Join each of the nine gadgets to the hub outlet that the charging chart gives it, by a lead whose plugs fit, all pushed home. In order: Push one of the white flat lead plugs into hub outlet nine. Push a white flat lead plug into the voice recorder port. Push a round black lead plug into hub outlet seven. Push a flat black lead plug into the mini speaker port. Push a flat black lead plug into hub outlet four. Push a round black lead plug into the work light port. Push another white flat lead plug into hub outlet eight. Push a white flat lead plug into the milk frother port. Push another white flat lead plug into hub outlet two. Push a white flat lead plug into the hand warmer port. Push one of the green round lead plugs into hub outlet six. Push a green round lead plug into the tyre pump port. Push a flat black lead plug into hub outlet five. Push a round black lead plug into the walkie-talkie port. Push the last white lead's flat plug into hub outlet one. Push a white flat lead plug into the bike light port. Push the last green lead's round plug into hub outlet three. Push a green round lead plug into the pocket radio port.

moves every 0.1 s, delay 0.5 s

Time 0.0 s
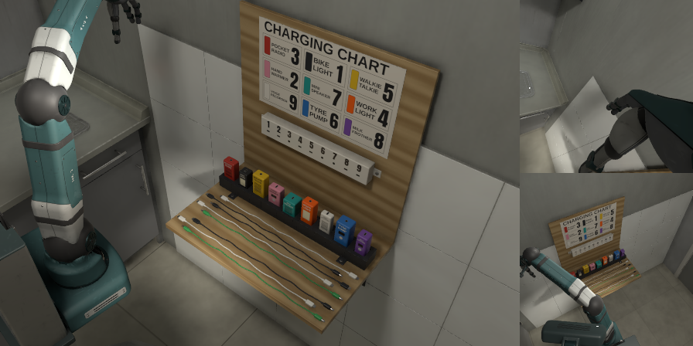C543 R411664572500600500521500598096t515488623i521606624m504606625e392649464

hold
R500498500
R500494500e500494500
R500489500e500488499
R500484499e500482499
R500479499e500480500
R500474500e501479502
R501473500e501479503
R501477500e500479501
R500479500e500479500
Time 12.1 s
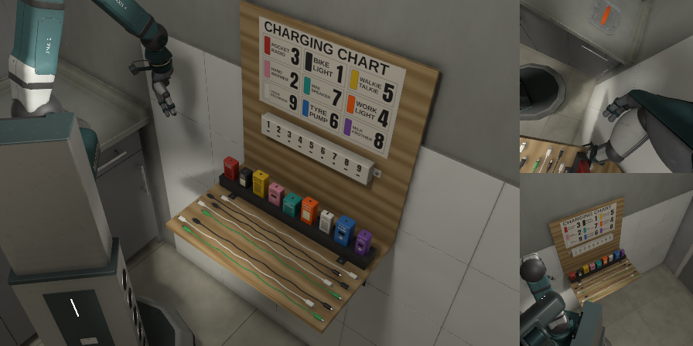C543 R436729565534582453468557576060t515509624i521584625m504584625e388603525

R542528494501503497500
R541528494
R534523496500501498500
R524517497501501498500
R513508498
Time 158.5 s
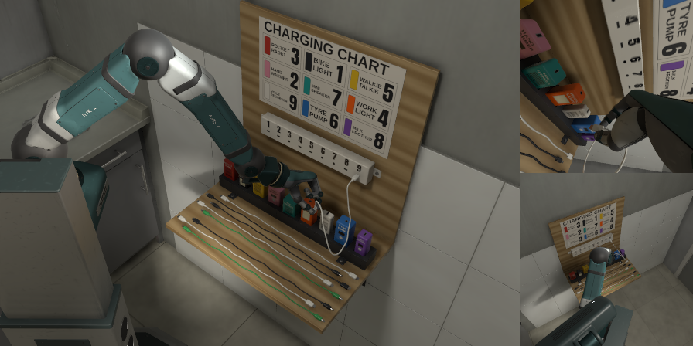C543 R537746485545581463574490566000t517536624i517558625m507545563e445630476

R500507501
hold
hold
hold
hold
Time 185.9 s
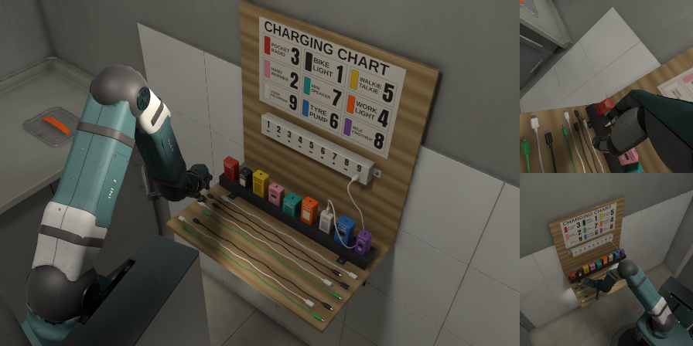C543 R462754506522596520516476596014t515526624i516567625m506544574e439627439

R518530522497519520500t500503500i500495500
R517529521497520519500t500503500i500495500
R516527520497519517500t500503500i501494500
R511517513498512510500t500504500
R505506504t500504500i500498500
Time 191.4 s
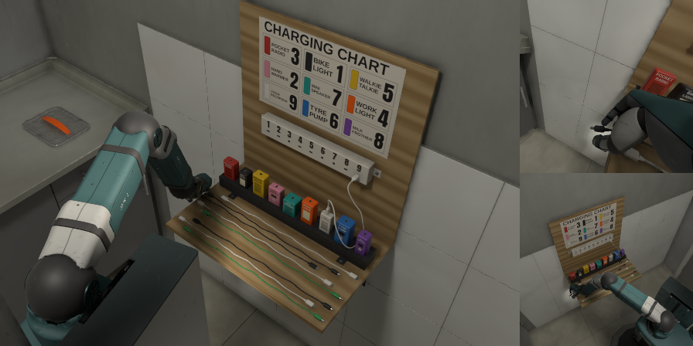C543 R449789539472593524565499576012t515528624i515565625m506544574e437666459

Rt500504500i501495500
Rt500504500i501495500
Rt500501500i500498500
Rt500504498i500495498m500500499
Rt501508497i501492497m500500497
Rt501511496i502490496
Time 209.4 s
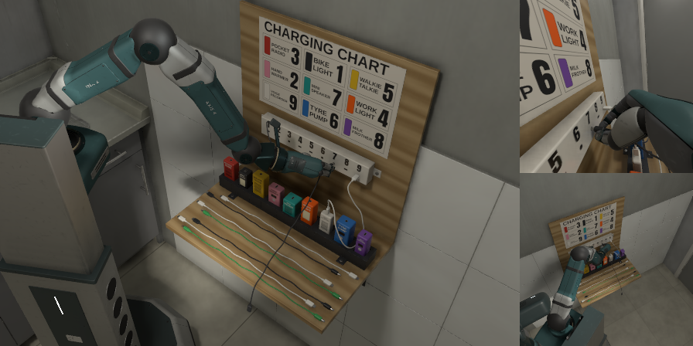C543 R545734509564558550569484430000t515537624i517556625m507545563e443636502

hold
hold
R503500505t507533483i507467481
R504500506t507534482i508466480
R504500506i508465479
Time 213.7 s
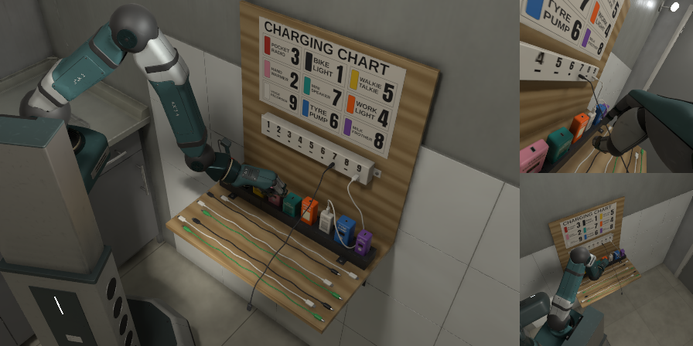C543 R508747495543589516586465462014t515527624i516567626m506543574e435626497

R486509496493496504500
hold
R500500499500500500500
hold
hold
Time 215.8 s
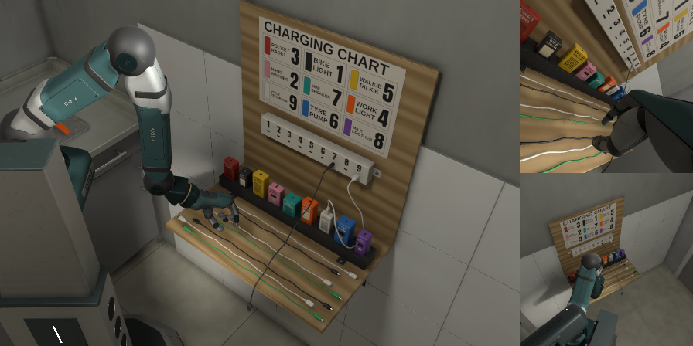C543 R477764485527595487595476520014t515527624i516567626m506543574e435631483

B437496573
B434495575
B432495580
B430495581
B429494582
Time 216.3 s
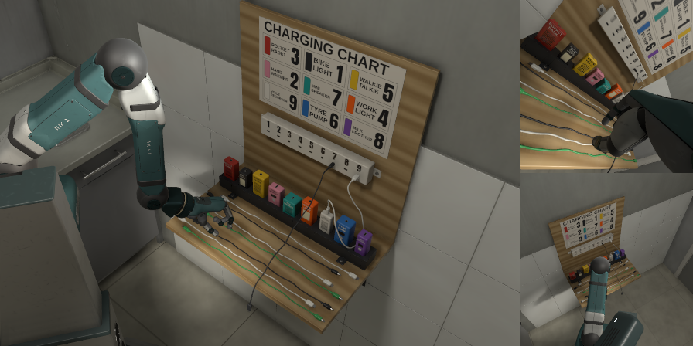C543 R473764482529595493588476542014t515527624i516567626m506543574e433631471

B427494585
R500500501 B426494585
B426494585
B426494586
B426493586
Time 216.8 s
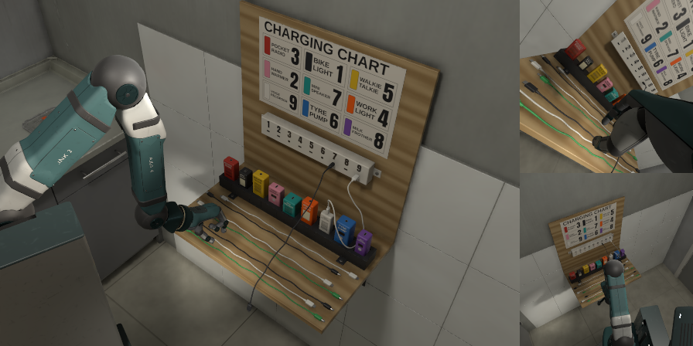C543 R471764476530595502572476565014t515527624i516567626m506543574e435631454

B426493586
B427494584
B428494582
B429494582
B431494580
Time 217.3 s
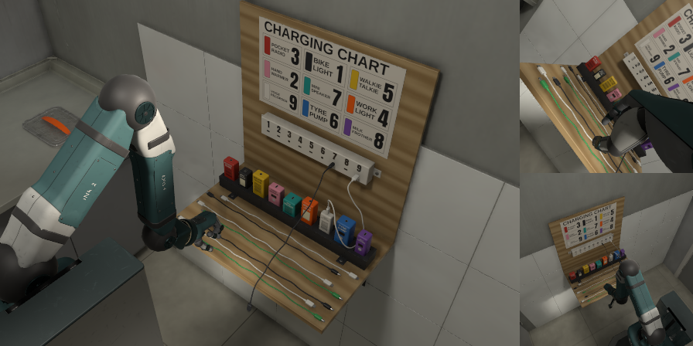C543 R469764470528595512547476585014t515527624i516567626m506543574e442631438

B433494578
B435494575
B437495571
B440495566
R500500500 B443496563
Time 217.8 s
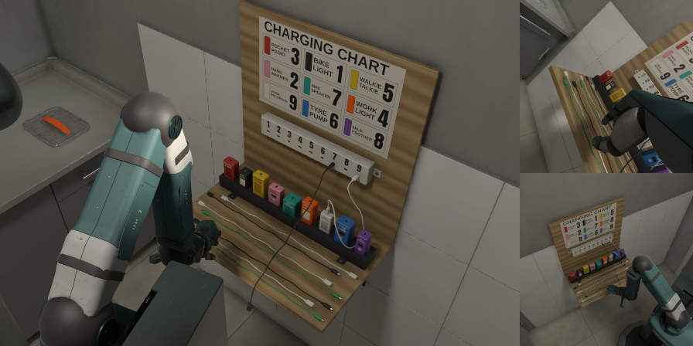C543 R470764463523595520518476595014t515527624i516567626m506543574e454631424

B447496558
B450497554
B454497549
B458498544
B462498540
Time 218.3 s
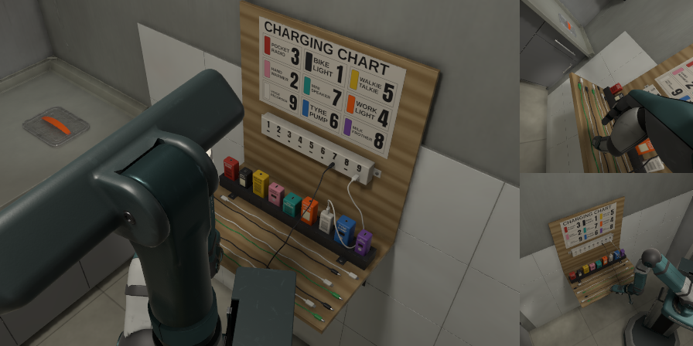C543 R471764458516595525491476597014t515527624i516567626m506543574e468631416

R500500501 B467498535
B471499530
B475499522
B480499518
B485499514
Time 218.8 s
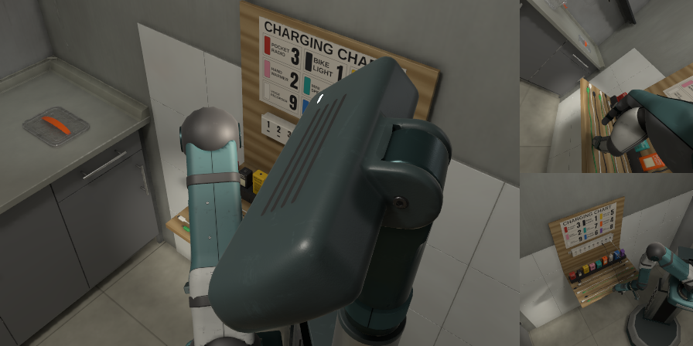C543 R474764455511595528471476593014t515527624i516567626m506543574e479631413

R500500500 B489500509
B494500506
hold
hold
hold
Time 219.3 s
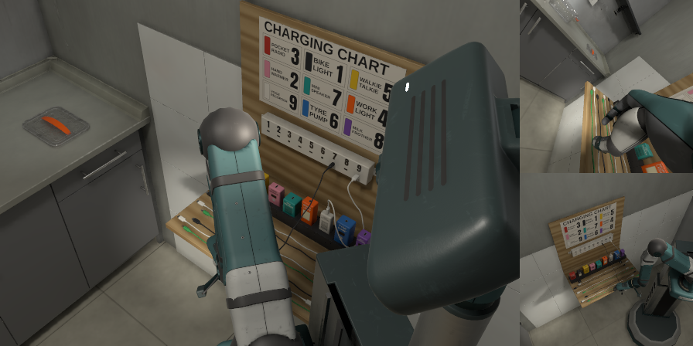C543 R476764454508595529461476589014t515527624i516567626m506543574e487631412

hold
hold
hold
hold
hold
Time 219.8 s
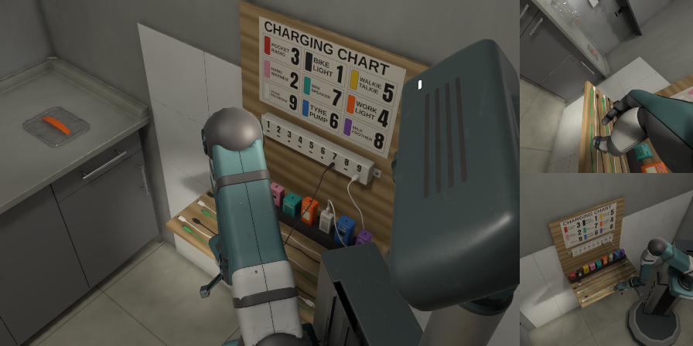C543 R477764454508595529460476589014t515527624i516567626m506543574e489631413

hold
R503514492498496494500
R507529485496492489500
R509535482496490487500
R509535482496489486500
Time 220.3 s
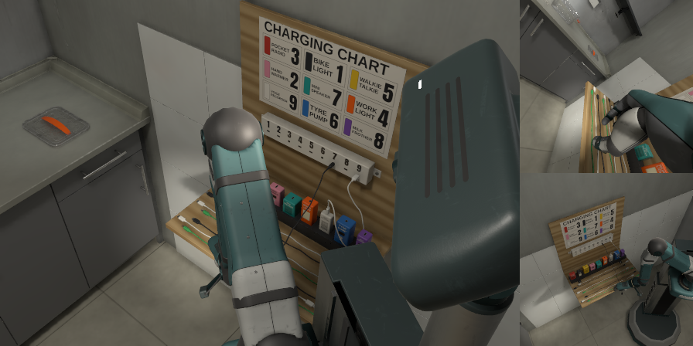C543 R477764453507595529460476588014t515527624i516567626m506543574e488631412

R509535481495488487500
R508532483495489488500
R505520489497493493500
R502507496
hold
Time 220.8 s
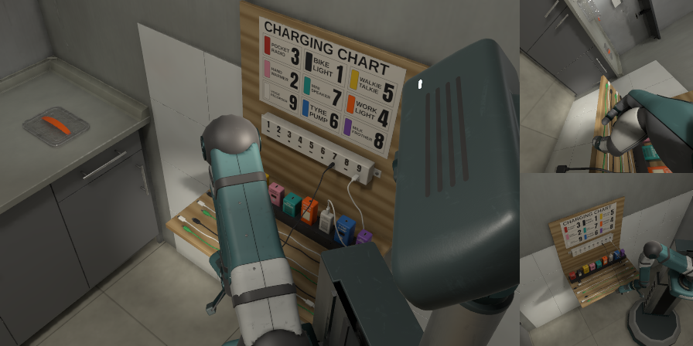C543 R480775447519595526447487584014t515527624i516567626m506543574e487638417

R500500500500500500500
R500501500
R501507500
R503514499501499499500
R505524498502498498500
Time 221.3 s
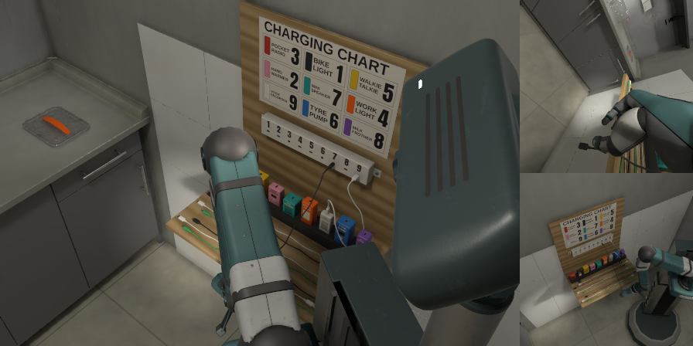C543 R483786442529593524436500577014t515527624i516567626m506543574e486649422

R506530498502498497500
R508529501502498497500
R510523505502499497500
R512515508501500497500
R513507509501500497500
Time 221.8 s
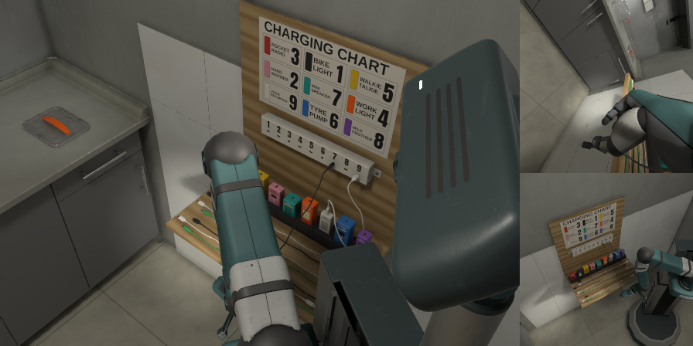C543 R484790441530592525435500576014t515527624i516567626m506543574e486652424

R512503506501500497500
R510502502500500497500
R508501499
R505500498
hold
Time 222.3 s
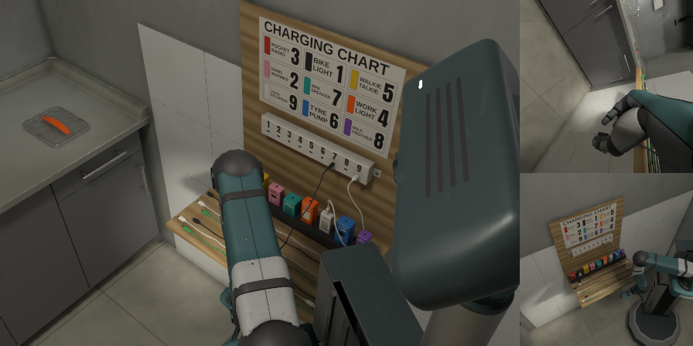C543 R489802444535589529434502575014t515527624i516567626m506543574e489667429

R501500499
hold
hold
hold
hold
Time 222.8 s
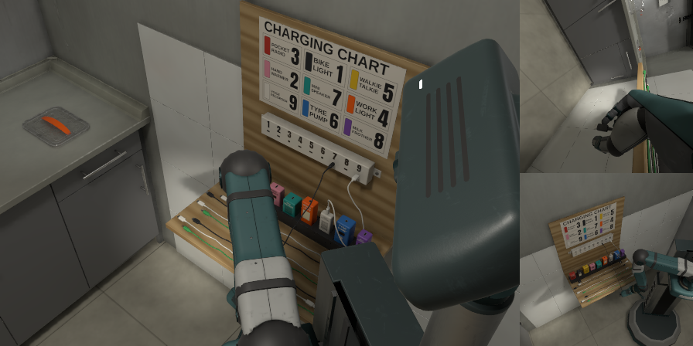C543 R493803444538588529434504575014t515527624i516567626m506543574e492667429

hold
R500498503498503502500
R499496505496506504500
R499496506494507505500
R499497506494507505500
R499498503496505503500
hold
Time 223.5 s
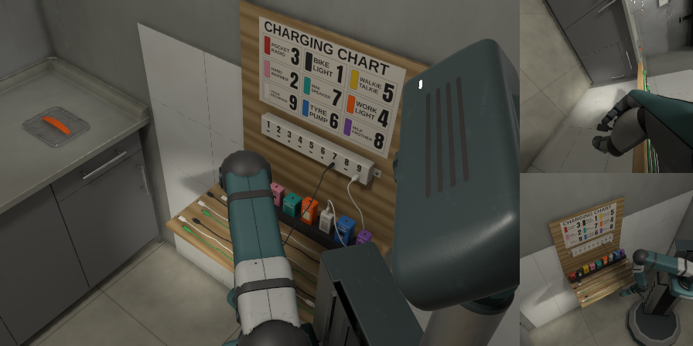C543 R494803444538588529434504575014t515527624i516567626m506543574e493668429

hold
hold
Rt501504500i500493499
hold
Ri500494500
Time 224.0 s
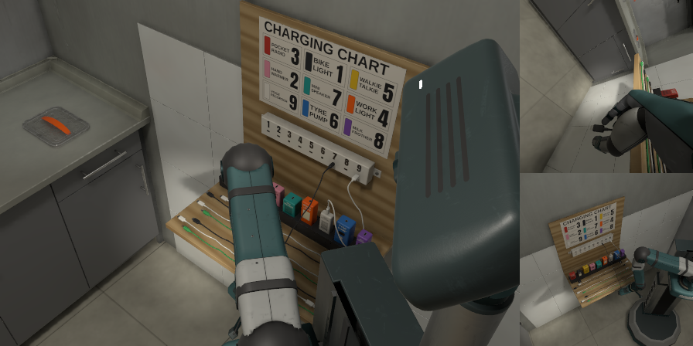C543 R493802446533593517442506581014t515527624i516567626m506543574e493662428

Rt500503500i500496500
Rt500503500i500496500
Ri500495500
Rt500499500i500498500
Rt500503499i501496498m500500499
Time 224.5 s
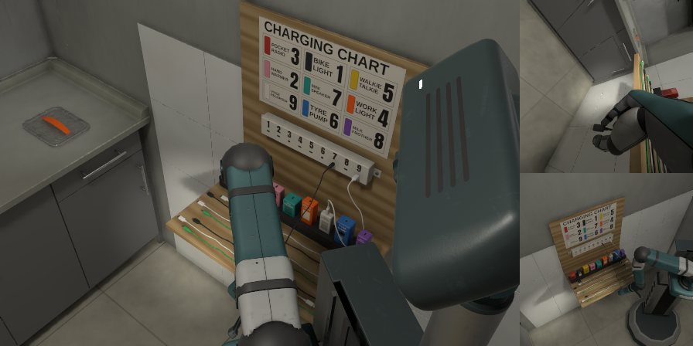C543 R493801446533593517442506581009t515529624i516562625m506543574e493662428

Rt500507498i501493497m501500497
Ri501495498
Ri501495499m500500497
Rt500504499i500497499m500500497
Rt500500501i500500501m500500497
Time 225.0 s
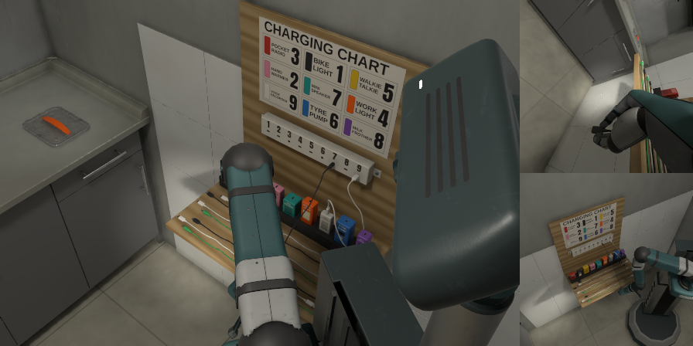C543 R493801446533593517442506581004t515531624i516558626m506543574e493662428

Rt500499501i500501501m500500497
Rt500499502i500501502m500500505
Rt500502501i500499501
Rt500503501i500497500
Rt500505500i501495499
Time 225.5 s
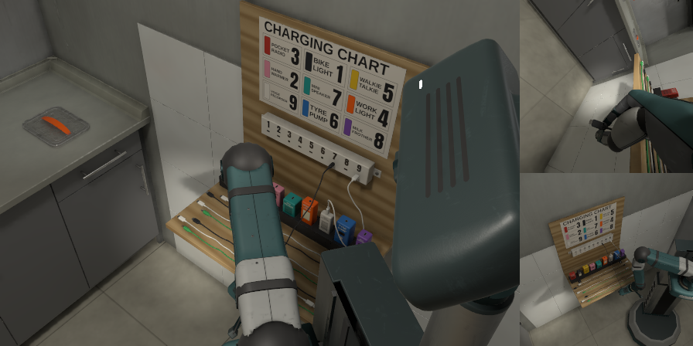C543 R493801446533593517442506581000t515538622i517551624m506543570e493662428

Rt500505500i500499500
Rt500507500
Rt500505499i500498499
Rt501507497i501492497m500500499
Rm500500497
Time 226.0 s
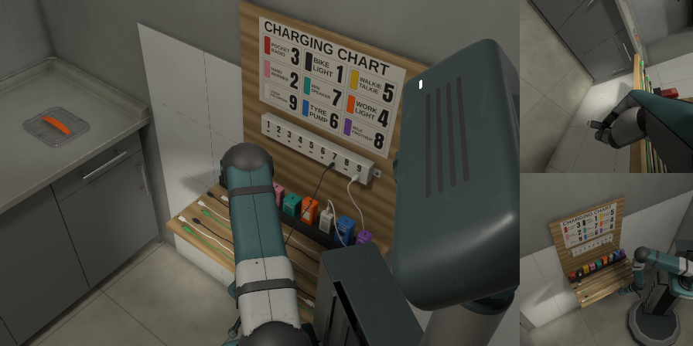C543 R493801446533593517442506581000t515538625i517552626m506543573e493662428

hold
Rt501504499i501495499
Rt501497500i500503500m500500501
Rt500489500i498513501m500500503
Rt500486500i498516500
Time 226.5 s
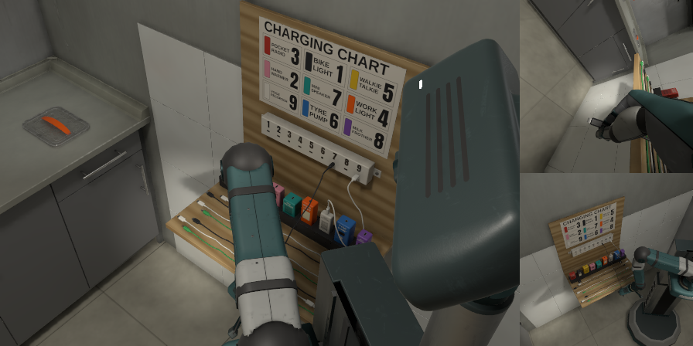C543 R493801446533593517442506581000t515541625i516552626m506543574e493662428

Rt500489500i499512500
hold
hold
hold
hold
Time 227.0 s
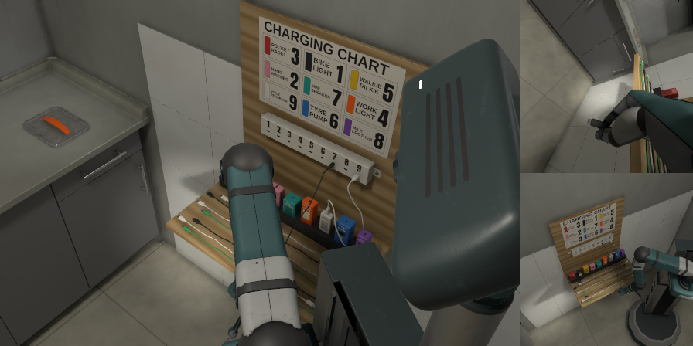C543 R493801446533593517442506581000t515537625i516555626m506543572e493662428

hold
hold
hold
hold
hold
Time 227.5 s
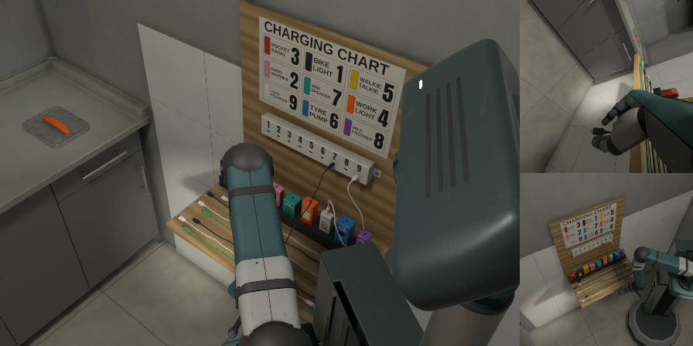C543 R493801446533593517442506581014t515527625i515567626m507543574e493662428

hold
hold
hold
hold
hold
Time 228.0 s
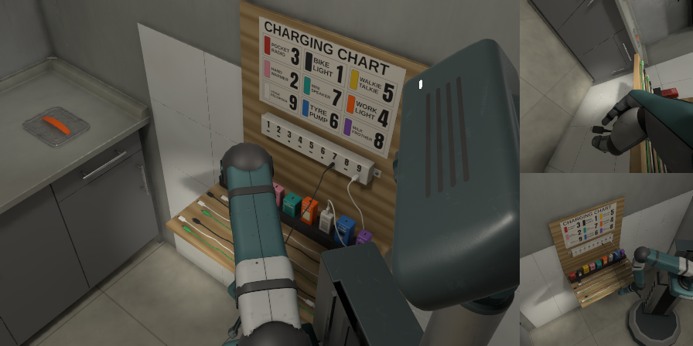C543 R493801446533593517442506581014t515526625i515567626m507543574e493662428

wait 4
R500501500502497498500
R499501499505495497500
R499501499506494496500
R499502499506493495500
R499502498506493495500
R499502498505494496500
R500501499503496497500
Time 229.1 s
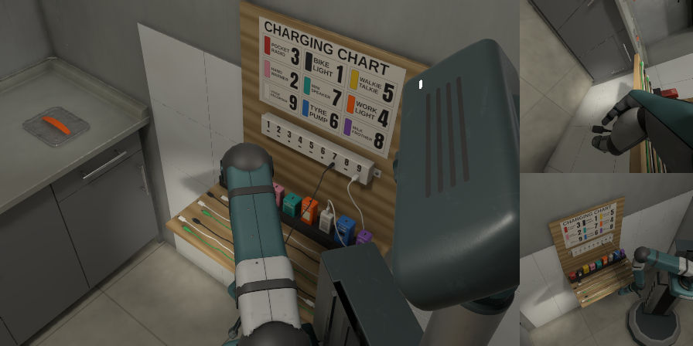C543 R493802446534592519441505581014t515526625i515567626m507543574e493663429

R500500500
hold
hold
Rt500506500i500494500
hold
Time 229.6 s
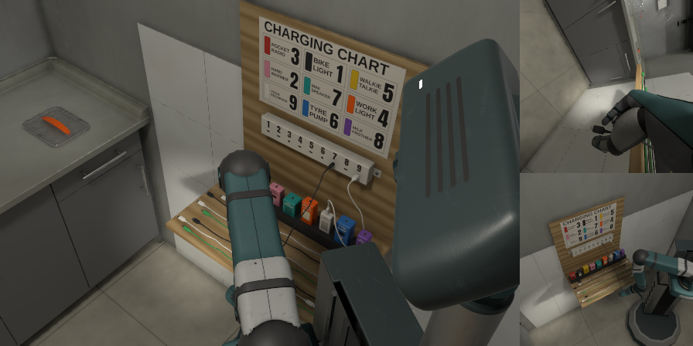C543 R493802446538587532432502574014t515526625i515567626m507543574e492668429

Rt500506500i500494500
Rt500505500i501493500
Rt500505500i501494500
Rt499501499i500497499
Rt500505498i501494498
Rt500509497i501491497m500500497
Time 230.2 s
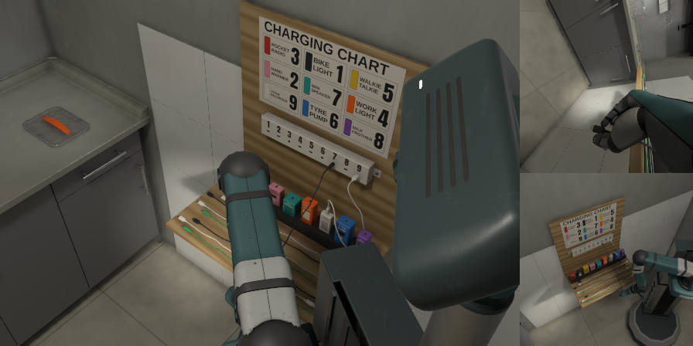C543 R493802446539586534431502573007t515531625i515562626m507543574e492668429

Rt501512496i502489496
Rt501511497m500500497
Ri502489496m500500497
Rm500500497
Rm500500497
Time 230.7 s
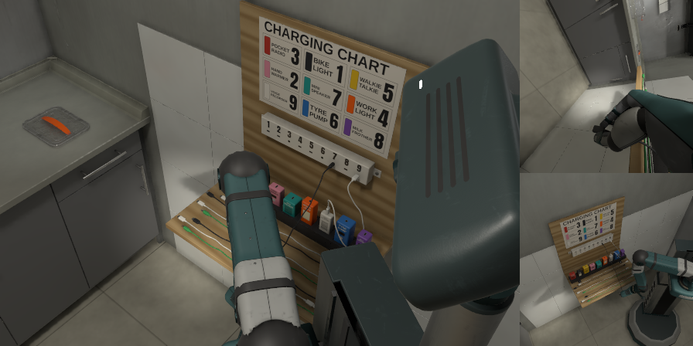C543 R493802446539586534431502573002t515534624i516558626m507543574e492668429

hold
Rm500500497
hold
hold
Rt502511497m500500497
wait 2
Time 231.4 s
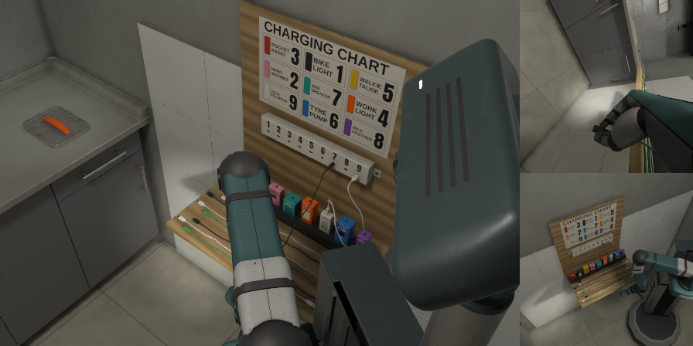C543 R493802446539586534431502573001t515534624i516557626m507544567e492668429

R500500501495504503500m500501499
R501499502490508505500
R501499503488509505500
R500499503488509505500
R500499503488510505500
R501499503489509504500
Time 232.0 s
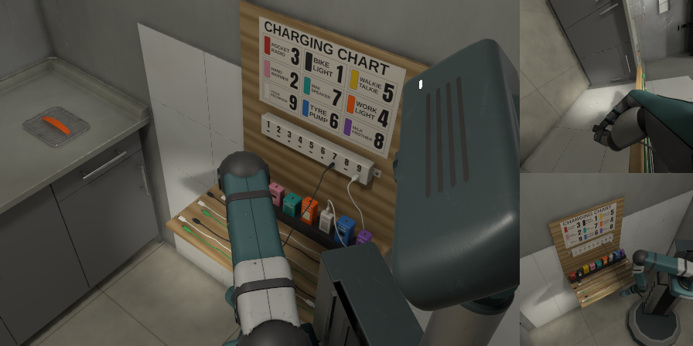C543 R493802446539586534431502573001t516535624i516557626m507544563e492668429

R501499501493506503500
hold
hold
hold
Rt500508498i501492498
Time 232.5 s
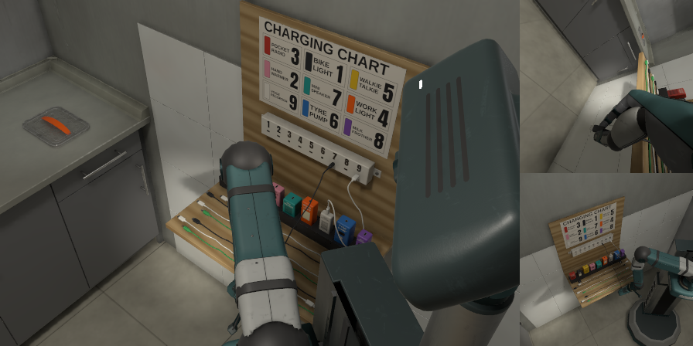C543 R493802446534594510443512581002t516535624i516557626m507545563e493660428

Rt500503499i500497499
Rt500499500i500501500
Rt500498500i500501500
hold
hold
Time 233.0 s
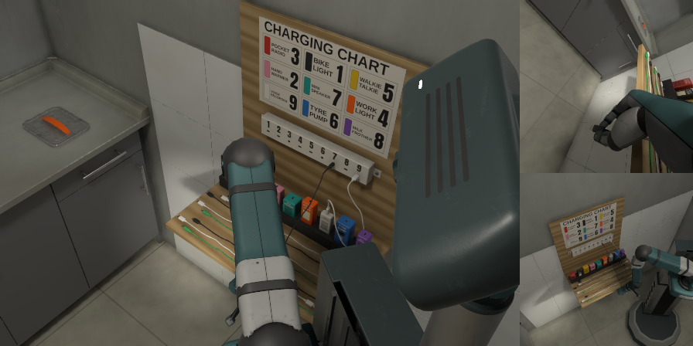C543 R493802446532595502447516583002t516535624i516557626m507545563e494659427

hold
hold
hold
hold
hold
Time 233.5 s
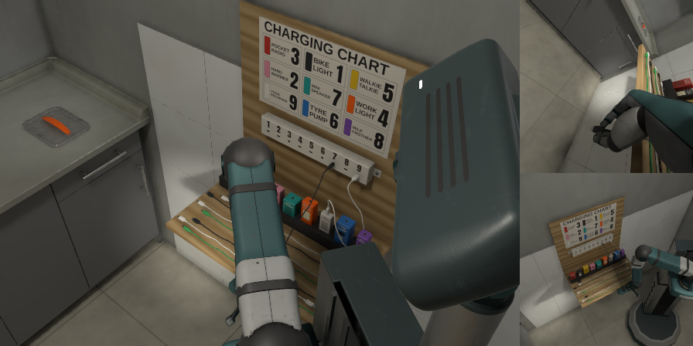C543 R493802446532595502447516583005t516532624i516559626m507545563e494659427

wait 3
Rt499506500i501493500m499499512
hold
Rt499502500i500496499
Rt501505498i501493497m500500501
Rt501514496i502485495m500500497
Rt501517495i502485495
Rm500500497
Rm500500497
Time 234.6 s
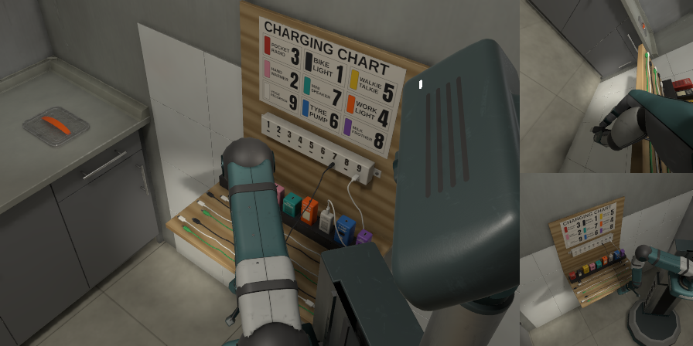C543 R493802446532595502447516583002t515534625i516558627m506543572e494659427

Rm501500497
hold
Rm500500497
hold
Rt502518495m500500497
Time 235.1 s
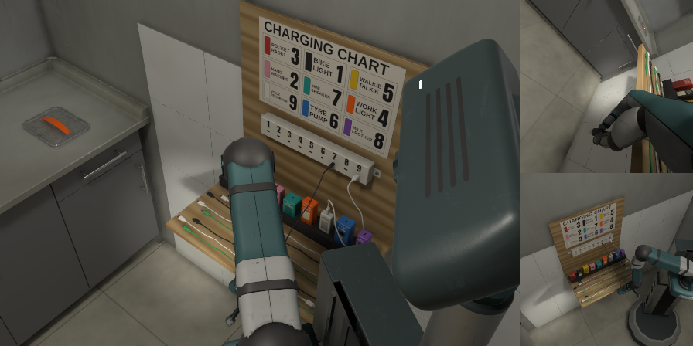C543 R493802446532595502447516583003t515531625i516553626m506544571e494659427

hold
Rm500501497
hold
hold
R499496499t503521494i503485494
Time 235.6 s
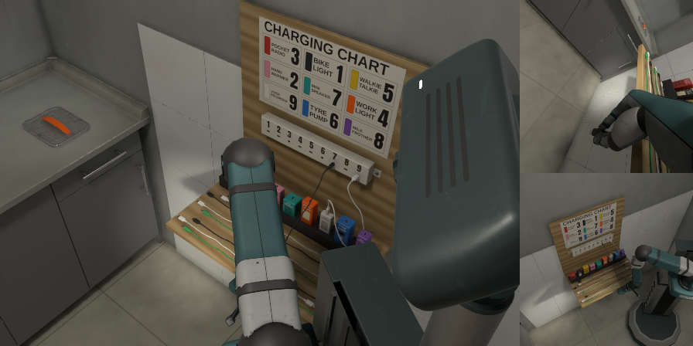C543 R493802446532595502447516583003t514531625i516553626m506544566e494659427

R498491498t503522494i503484494
R497485497
R496481495
R496476495499500501500
R497472496
R498466497
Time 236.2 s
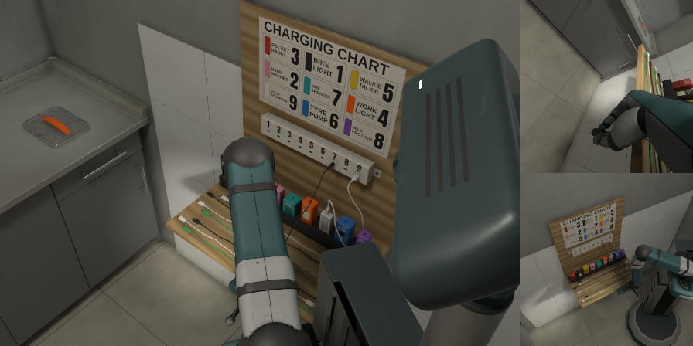C543 R493802446532595502447516583003t514531626i516553626m506545563e494658427

R498462499501500500500
R496458504502499500500
R493457509504497500500
R489457515507495499500
R485458520509493499500
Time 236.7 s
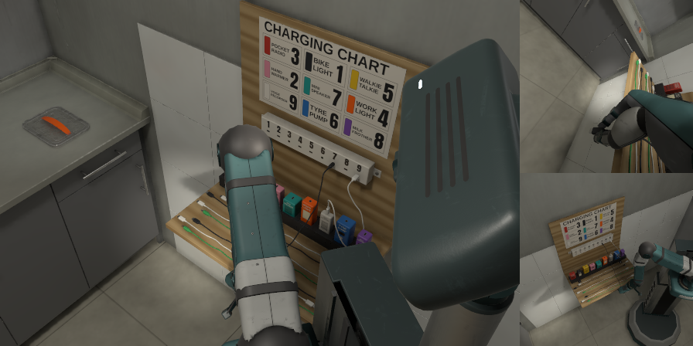C543 R491790444531595502447516583002t515534626i518555627m506545563e493647423

R482459523510493499500
R482461523510493499500
R485468519509495500500
R489477514507496500500t503518494
R494488507
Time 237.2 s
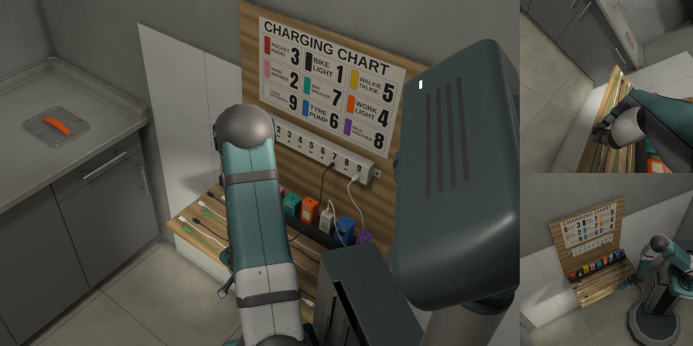C543 R488768448530595509443510582002t515534626i518555627m506545563e493627410

hold
hold
R500500500
hold
hold
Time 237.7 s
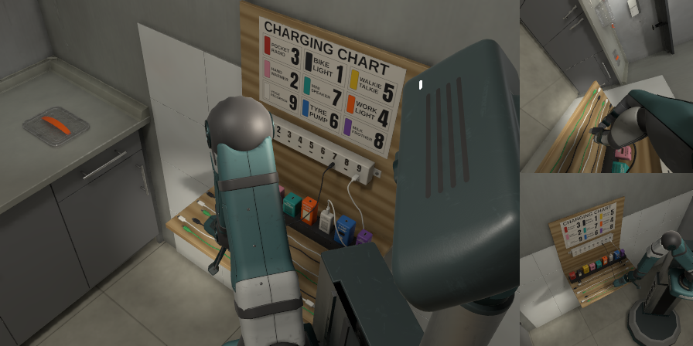C543 R480750459529591528435498576002t515534626i518555627m506545563e492617399

B503500497
B507500491
B512500484
B517500477
R500500500 B523499471
Rt504518494 B528499465
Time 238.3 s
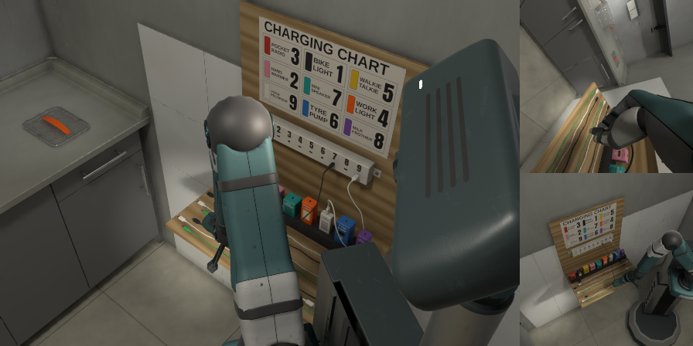C543 R479749460529591529434497575002t515533625i518555627m506545563e492616398

B532499460
B536498455
R501500501 B541498448
B545498444
B549497439
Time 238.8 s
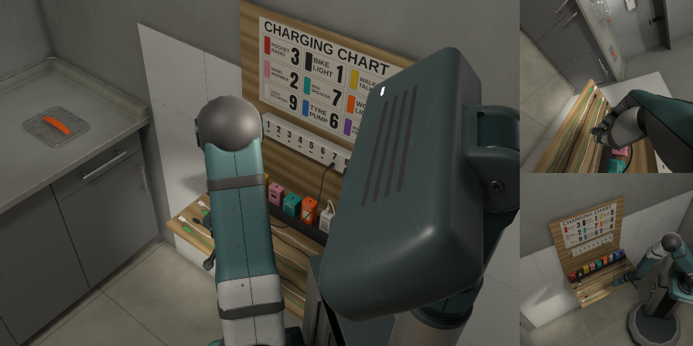C543 R480749461531591526440497580002t515533625i518555627m506545563e488616399

R500500500 B553497433
B556496431
B558496427
B561496425
B563495422
